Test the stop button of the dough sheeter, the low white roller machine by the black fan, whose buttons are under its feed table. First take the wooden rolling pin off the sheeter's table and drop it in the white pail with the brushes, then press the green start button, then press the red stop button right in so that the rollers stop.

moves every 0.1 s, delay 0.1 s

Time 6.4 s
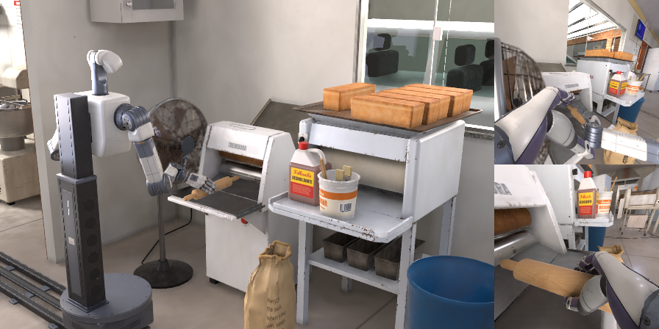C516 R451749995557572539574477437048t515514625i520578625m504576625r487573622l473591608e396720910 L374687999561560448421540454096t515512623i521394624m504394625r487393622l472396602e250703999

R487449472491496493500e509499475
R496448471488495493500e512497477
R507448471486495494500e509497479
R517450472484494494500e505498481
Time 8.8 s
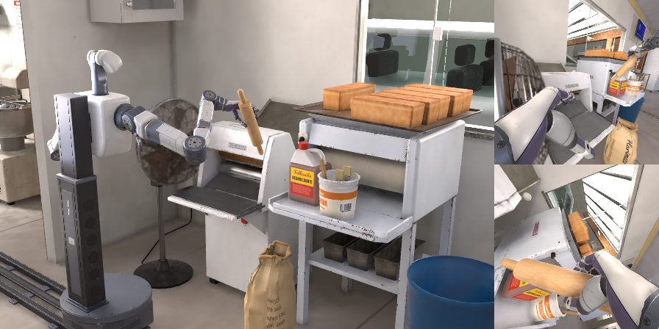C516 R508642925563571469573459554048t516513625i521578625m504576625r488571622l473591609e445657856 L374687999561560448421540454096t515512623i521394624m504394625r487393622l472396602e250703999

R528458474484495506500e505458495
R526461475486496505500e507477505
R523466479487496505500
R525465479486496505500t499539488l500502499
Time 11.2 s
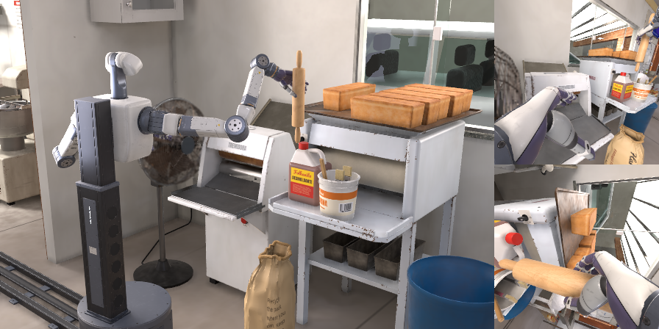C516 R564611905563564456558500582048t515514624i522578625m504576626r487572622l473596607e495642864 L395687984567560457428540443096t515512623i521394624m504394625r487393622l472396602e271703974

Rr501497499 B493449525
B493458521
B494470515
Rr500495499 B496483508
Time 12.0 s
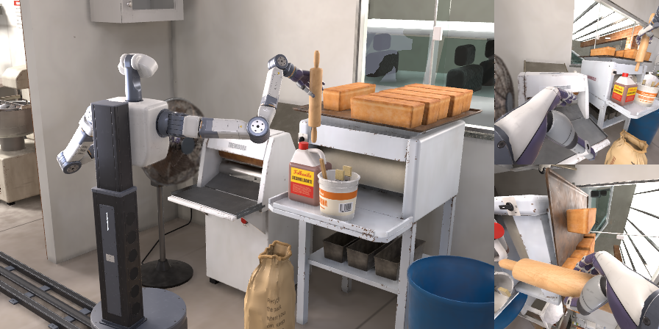C516 R577611906566564460552500586048t515514624i522578625m504576626r488572622l473596607e512642860 L404687974570560461432540438096t515512623i521394624m504394625r487393622l472396602e281703955

hold
B500500500
hold
hold
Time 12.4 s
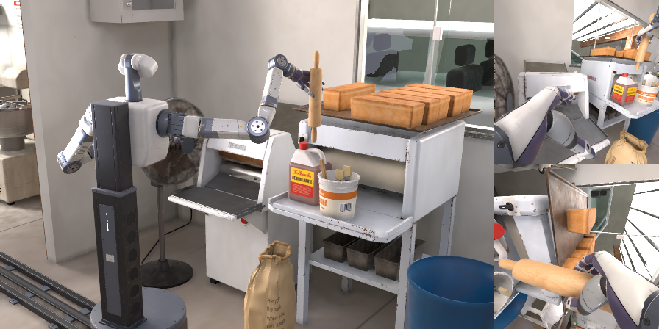C516 R578611905565564460552500585048t515514624i522578625m504576626r488572622l473596607e511642860 L404687974570560461432540439096t515512623i521394624m504394625r487393622l472396602e281703955

hold
hold
R512499487500501500500
R524500474499502500500
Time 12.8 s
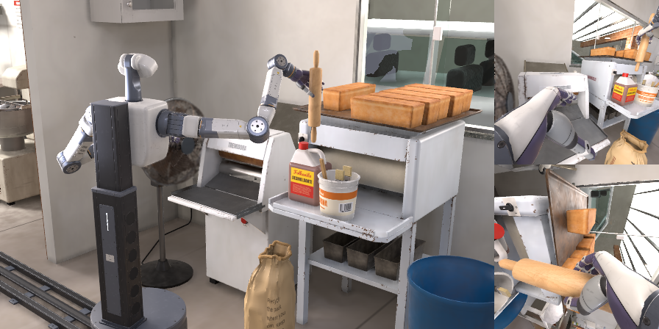C516 R579611904565564460552500585048t515514624i522578625m504576626r488572622l473596607e511642859 L404687974570560461432540438096t515512623i521394624m504394625r487393622l472396602e281703955

R535501462499503501500
R538504460499504501500
R537512461499504500500
R531523467499503500500
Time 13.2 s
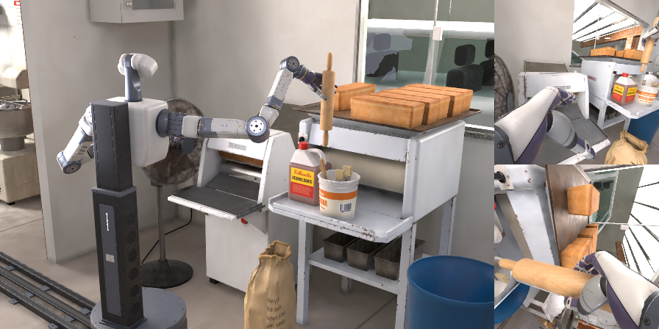C516 R593614889562565456556502582048t515514624i522578625m504576626r488572622l473596607e511640854 L404687974570560461432540438096t515512623i521394624m504394625r487393622l472396602e281703955

R521536477
R510545488500501500500
R502548496
R499549500500500499500e477464446
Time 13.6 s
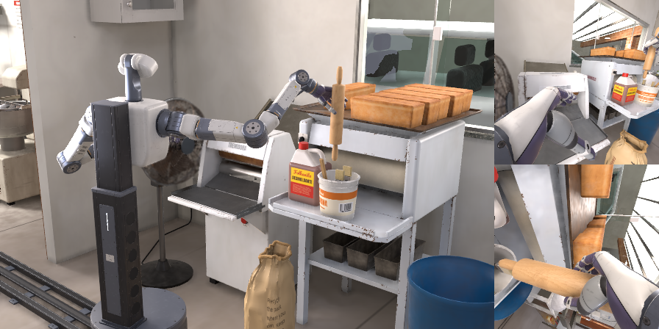C516 R599631882561564454558503581048t515514624i522578625m504576626r488572622l473596607e505640837 L404687974570560461432540438096t515512623i521394624m504394625r487393622l472396602e281703955

R497548501
R497550500
R499551501
R501550502499500501500
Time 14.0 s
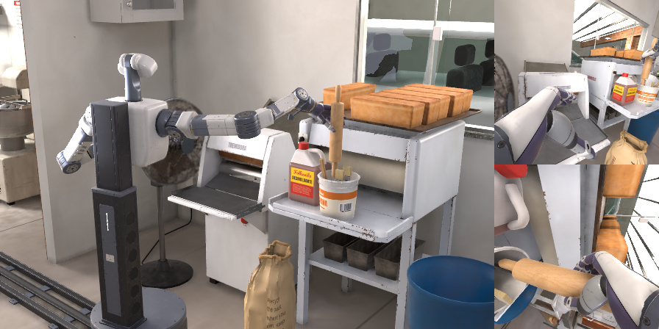C516 R599651882562564454558502582048t515514624i522578625m504576626r488572622l473596606e499627826 L404687974570560461432540438096t515512623i521394624m504394625r487393622l472396602e281703955

R503547504497500501500
R503543506496500500500
R504542507496500500500
R504540506495500500500
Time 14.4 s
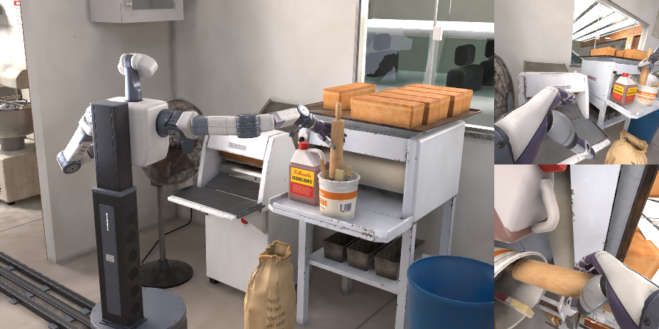C516 R601670884561562451558506581048t515514624i522578625m504576626r488572622l473596606e501631829 L404687974570560461432540438096t515512623i521394624m504394625r487393622l472396602e281703955

R504537505496499500500
R503533504497499499500
R501526501
R499520500499500500500
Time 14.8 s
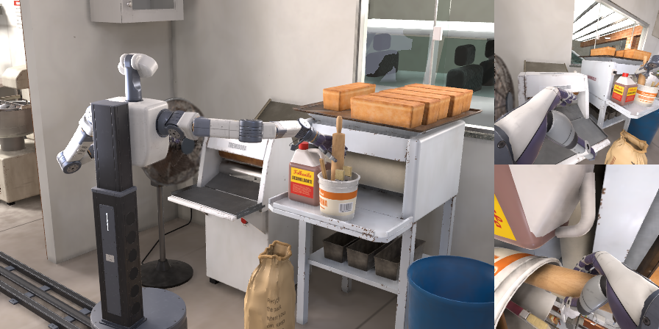C516 R602684885562560449557510581048t515514624i522578625m504576626r488572622l473596606e503637832 L404687974570560461432540438096t515512623i521394624m504394625r487393622l472396602e281703955

R499509499
hold
hold
R499500500t500538489i498478495r501495499l499501500
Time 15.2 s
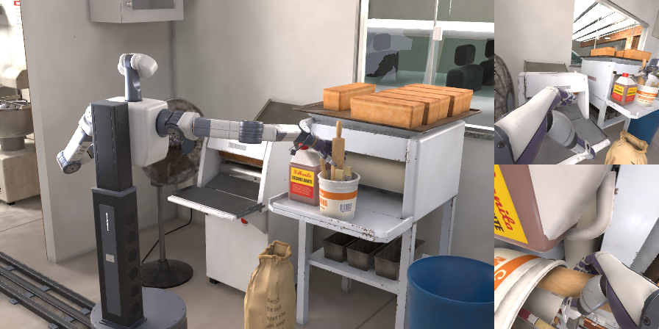C516 R602687885562560449557510581048t515514624i522578625m504576626r488572622l473596606e503637832 L404687974570560461432540438096t515512623i521394624m504394625r487393622l472396602e281703955

hold
R499501500t499520497i499489499m500494499r500497499
Rt501500500i501500500m500499500r499500500l501499500
Rt500498500i501502500m500502500r500502500l501501500
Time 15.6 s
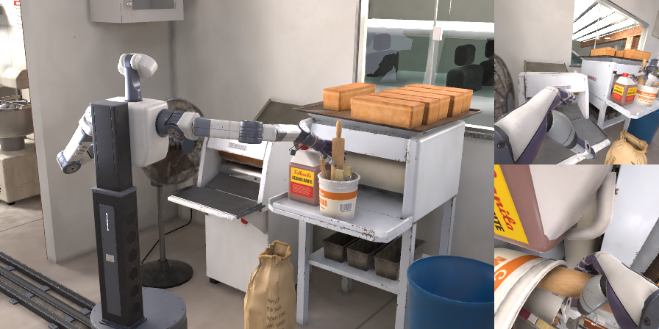C516 R602687885562560449557510581050t515513625i521579625m504577626r487573622l472596606e503637832 L404687974570560461432540438096t515512623i521394624m504394625r487393622l472396602e281703955

Rt500497500i501504500m500504500r500504500l501503498
Rt500491499i501510500m500511499r501512500l500506497
Rt500486499i500516500m500515499r500518500l500505497
Rt500491500i500509500m500511500
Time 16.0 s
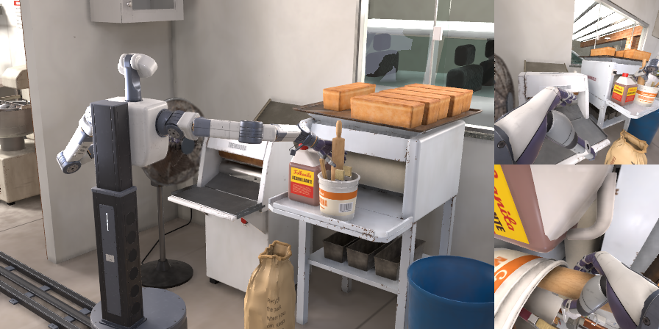C516 R602687885562560449557510581070t515504624i522590626m504587625r488585622l473601604e503637832 L404687974570560461432540438096t515512623i521394624m504394625r487393622l472396602e281703955

Rt500497500i499502500m500505500l500501500
Rt500502500r500502499
Rt500502500
R496494503l499501500 L495507500501497500500
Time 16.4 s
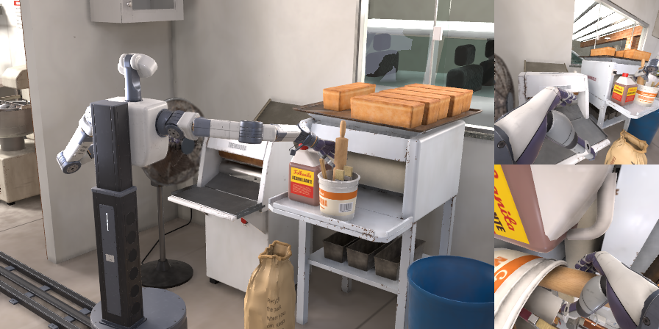C516 R602687885562560449557510581076t515501624i521592626m504592626r488592621l473602603e503637832 L404687974570560461432540438096t515512623i521394624m504394625r487393622l472396602e281703955

R487483510l499499501 L486520502503492499500
R478472517l500497502 L477533502506486497500
R472466521l500495503 L472541503507483496500
R469463522l500494503 L470544503508481497500
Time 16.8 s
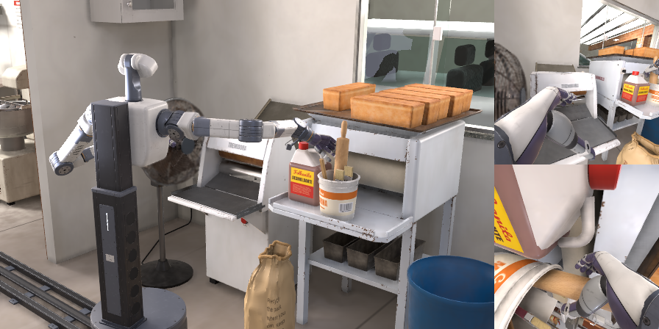C516 R595678891562560449557510581075t515502624i521592626m504592626r488592621l472599605e502635831 L396698975577559477444546431096t515512623i521394624m504394625r487393622l472396602e272701937

R465463523l500494503 L470546504508480497500
R462464512 L470546503508480497500
R459467493l500498501 L470546503508481497500
R459471473 L470543503507481497500
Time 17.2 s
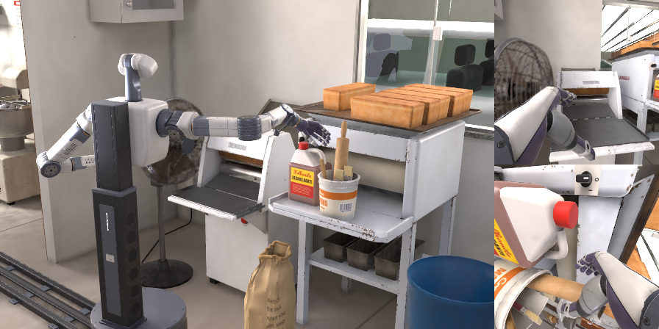C516 R580664896562559449557510581075t515502624i521592626m504592626r488592621l472593608e499628827 L384717978582557505466556425096t515512623i521394624m504394625r487393622l472396602e266695916

R460476461e463450463 L469539503507480497500
R465482459e459457464 L470534503508480497500
R472487464 L472529503508481497500
R481492476 L473525504508481497500
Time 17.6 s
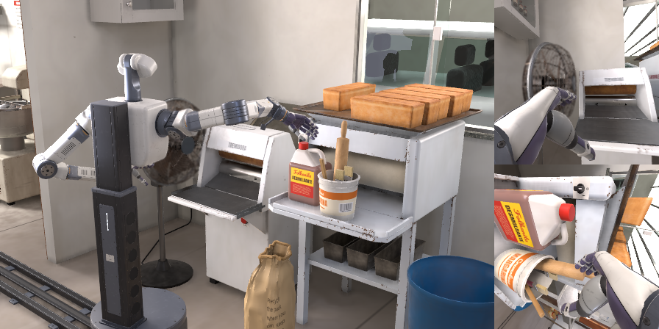C516 R566656881562559449557510581075t515502624i521592626m504592626r488592621l472593608e484611814 L372730981580551533489565425096t515512623i521394624m504394625r487393622l472396602e269694904

R491496488 L472520505507480497500
R498500497 L472515504507480497500
L473510504508481497500
L473505505508481497500
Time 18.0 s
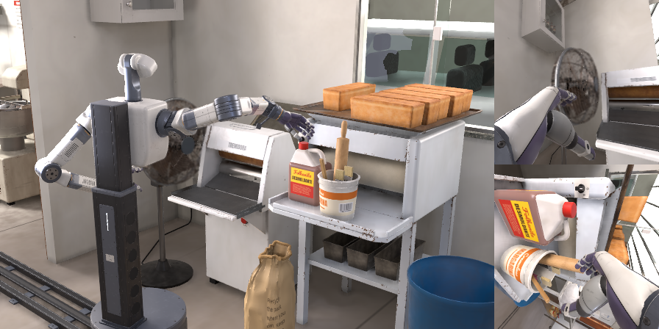C516 R563655879562560449557510581075t515502624i521592626m504592626r488592621l472593608e481609812 L359737984568541561515574434096t515512623i521394624m504394625r487393622l472396602e277696893

L472500505508480496500e521505480
L472495505508480496500e521504481
L472491505508480497500e516503487
R500500500 L473488505507480497500e509503494
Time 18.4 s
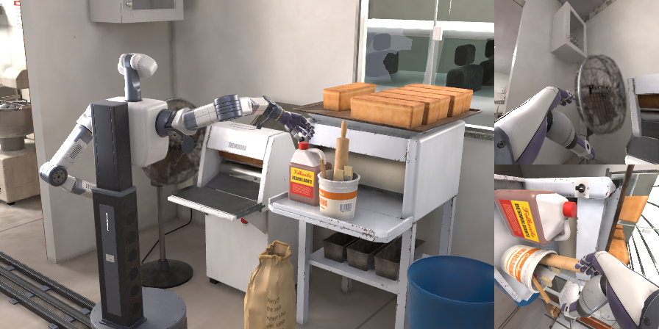C516 R563655879562560449557510581075t515502624i521592626m504592626r488592621l472593608e481609812 L348735987553531579533578447096t515512623i521394624m504394625r487393622l472396602e284698885

L473487505507481497500e503503501
L473487506508481496500e502505505
L474487506508481497500e506507504
L476488506507482497500e506507505
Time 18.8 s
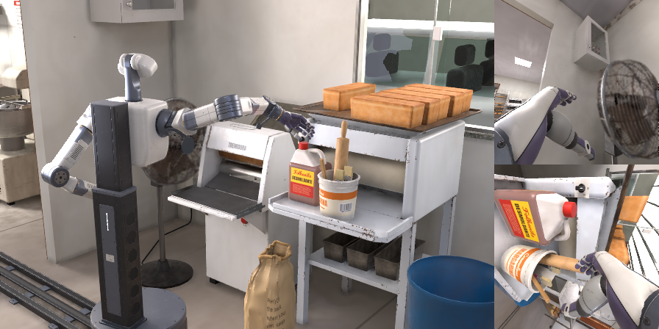C516 R563655879562560449557510581075t515502624i521592626m504592626r488592621l472593608e481609812 L337729989531520593548581466096t515512623i521394624m504394625r487393622l472396602e285699886

L480489505506485497500e506506504
L487493503504490498500e505505502
L494497502
L498499501501498500500
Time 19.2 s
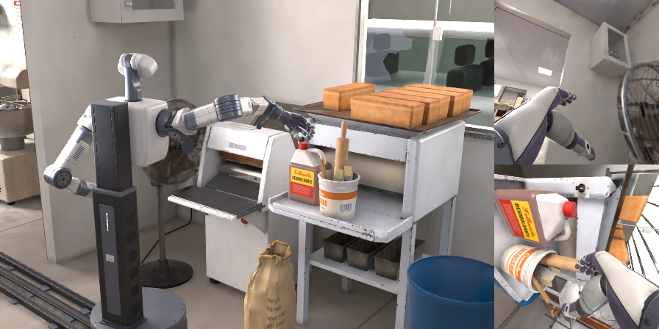C516 R563655879562560449557510581075t515502624i521592626m504592626r488592621l472593608e481609812 L330726991517514598555581479096t515512623i521394624m504394625r487393622l472396602e287701887

hold
L500500500500500500500
B500500499
B500498493
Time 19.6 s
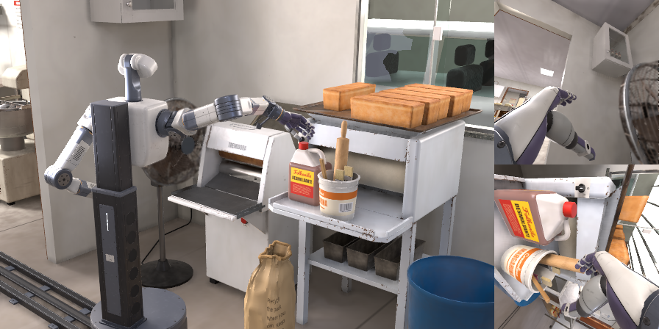C516 R563655878562560449557510581075t515502624i521592626m504592626r488592621l472593608e481609812 L330726991517514598555581479096t515512623i521394624m504394625r487393622l472396602e288701887

B499494480
B498490465
B497486451
L501499498 B497483440
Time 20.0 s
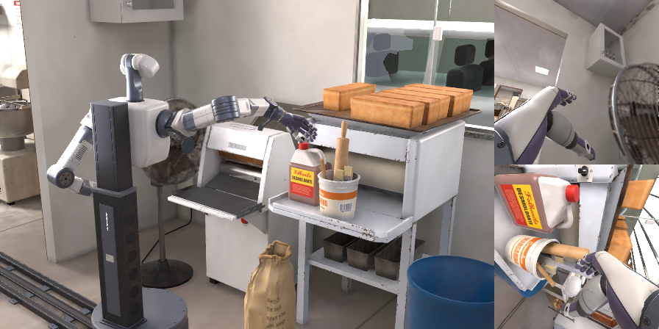C516 R564655859557559443565510576075t515502624i521592626m504592626r488592621l472593608e477609800 L343726992525514596553581474096t515512623i521394624m504394625r487393622l472396602e291701892

B498480432
B499479427
B500479424
B501480425
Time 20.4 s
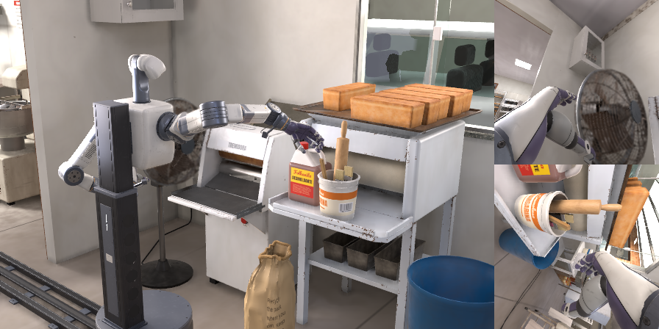C516 R562655813544560433579510561075t515502624i521592626m504592626r488592621l472593608e464609774 L373726990545514588546581464096t515512623i521394624m504394625r487393622l472396602e302701903

B501481429
B502483436
B503486445
B503489457
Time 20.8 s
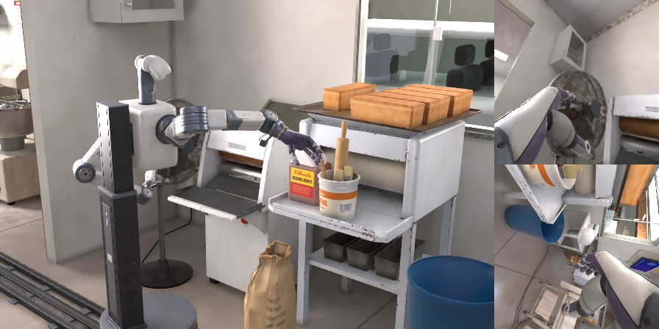C516 R552655774530560426589510545075t515502624i521592626m504592626r488592621l472593608e448609755 L400725984561514578538581456096t515512623i521394624m504394625r487393622l472396602e314701912

B502493470
B501497485
hold
hold
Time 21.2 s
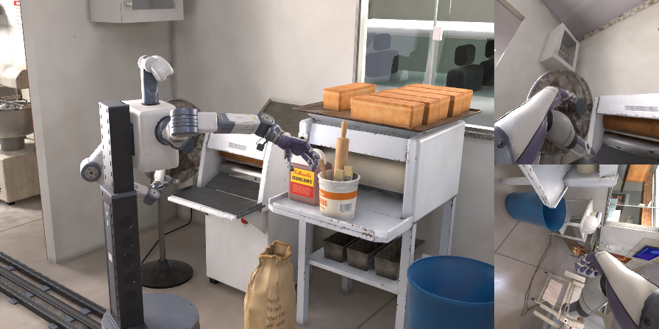C516 R548655764526560424591510539075t515502624i521592626m504592626r488592621l472593608e443609750 L408726982565514575536581454096t515512623i521394624m504394625r487393622l472396602e318701915

hold
hold
hold
hold
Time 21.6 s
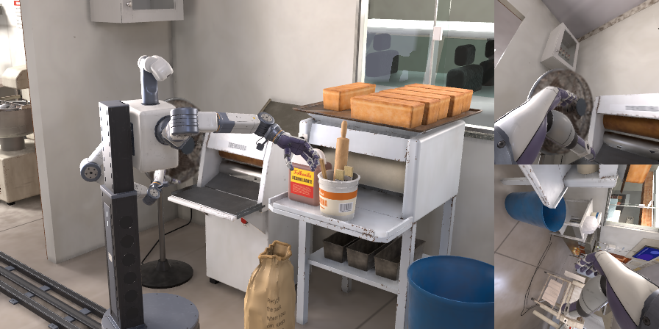C516 R548655764526560424591510540075t515502624i521592626m504592626r488592621l472593608e443609750 L408726982565514575536581454096t515512623i521394624m504394625r487393622l472396602e317701915

hold
hold
R500501500 L500501500
R500504500e500504500 L500504500e500504500
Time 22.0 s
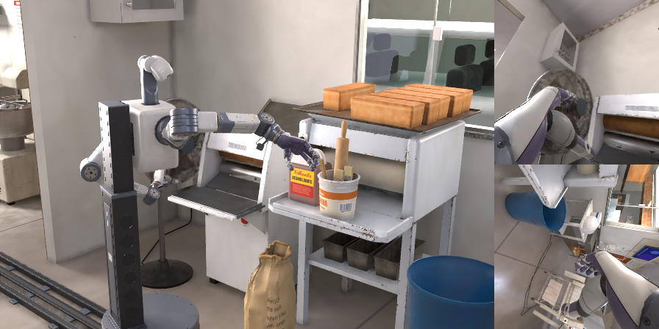C516 R548655764526560424591510539075t515502624i521592626m504592626r488592621l472593608e443609750 L408726982565514575536581454096t515512623i521394624m504394625r487393622l472396602e317701915

R500509500e500509500 L500509500e500509500
R500513500e500514500 L500513500e500514500
R500517500e500517500 L500516500e500517500
R500520500e500520500 L500520500e500520500
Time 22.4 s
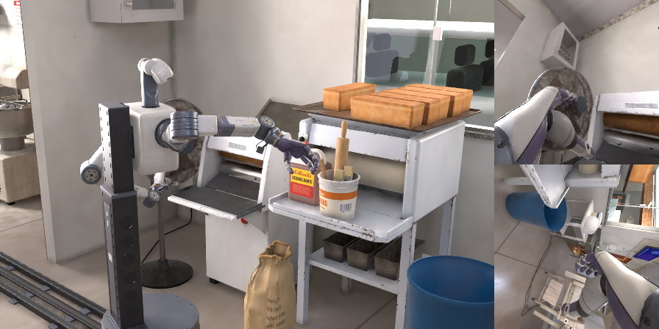C516 R548660764526560424591510539075t515502624i521592626m504592626r488592621l472593608e444614750 L408731982565514575536581454096t515512623i521394624m504394625r487393622l472396602e318706915

R500524500e500522500 L500524500e501522500
R500527500e501523500 L500528500e502524501
R500527500e501523500 L500526500e502524500
R500524500e500523500 L500524500e500523500
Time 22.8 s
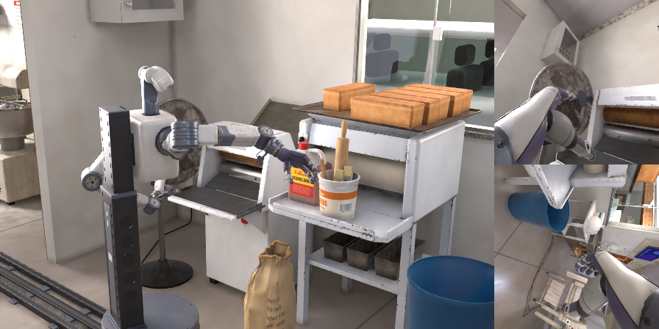C516 R548670764526560424591510539075t515502624i521592626m504592626r488592621l472593608e444623750 L408741982565514575536581454096t515512623i521394624m504394625r487393622l472396602e318715915

R500522500e500522500 L500522500e500523500
R500522500e500523500 L500523500e500523500
R500523500e500523500 L500523500e500523500
R500522500e500523500 L500521500e500522500
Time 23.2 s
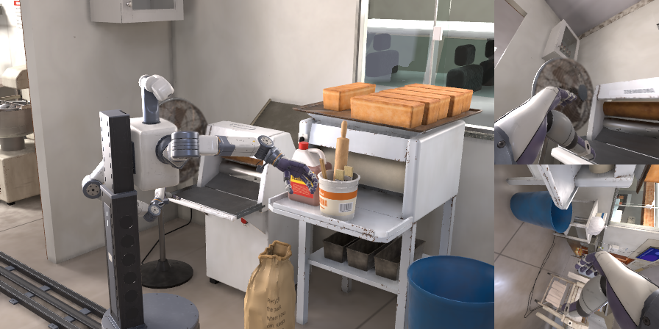C516 R548679764526560424591510539075t515502624i521592626m504592626r488592621l472593608e444632750 L408750982565514575536581454096t515512623i521394624m504394625r487393622l472396602e318724915

R500522500e500522500 L500522500e500522500
R500521500e500522500 L500522500e500522500
R500521500e500522500 L500522500e500522500
R500522500e500522500 L500522500e500522500
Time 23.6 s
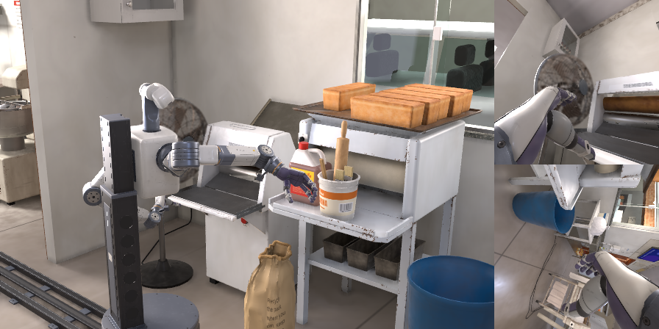C516 R548688764526560424591510539075t515502624i521592626m504592626r488592621l472593608e444641750 L408759982565514575536581454096t515512623i521394624m504394625r487393622l472396602e318733915

R500523500e500522500 L500522500e500522500
R500522500e500522500 L500522500e500522500
R500521500e500522500 L500521500e500522500
R500522500e500522500 L500522500e500522500
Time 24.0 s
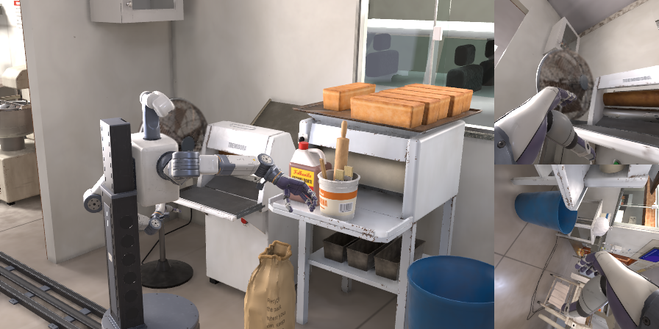C516 R548697764526560424591510539075t515502624i521592626m504592626r488592621l472593608e444650750 L408768982565514575536581454096t515512623i521394624m504394625r487393622l472396602e318742915

R500522500e500522500 L500522500e500522500
R500522500e500522500 L500522500e500522500
R500522500e500522500 L500522500e500522500
R500522500e500522500 L500522500e500522500
